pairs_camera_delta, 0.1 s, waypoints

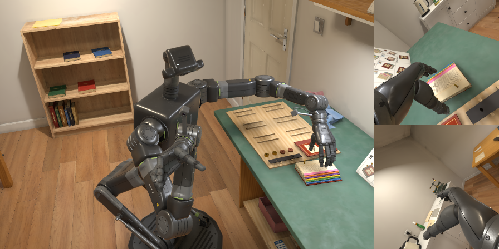R -17 128 887, 38 42 -82, -92 24 -30, 96, tips 15 -12 123, 21 106 124, 4 106 125, -13 107 122, -28 104 102. L 543 133 1438, 3 87 50, -13 -49 86, 96, tips 15 11 123, 21 -103 125, 4 -106 125, -13 -107 121, -27 -103 103. Base. Camera 955, -6 -86 -51

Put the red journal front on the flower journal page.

R: position x=+0 y=-1 z=+0 rotation rx=-0.1 ry=+0.0 rz=+0.0 | L: position x=+22 y=-43 z=+52 rotation rx=+0.3 ry=+0.5 rz=+0.2 thumb thumb_x=+0 thumb_y=+8 thumb_z=-4 index index_x=+0 index_y=-10 index_z=-5 middle middle_x=+0 middle_y=-7 middle_z=-3 ring ring_x=+0 ring_y=-7 ring_z=-3 little little_x=+0 little_y=-5 little_z=-4 | base forward=+0 left=+0 turn_left=+0.0
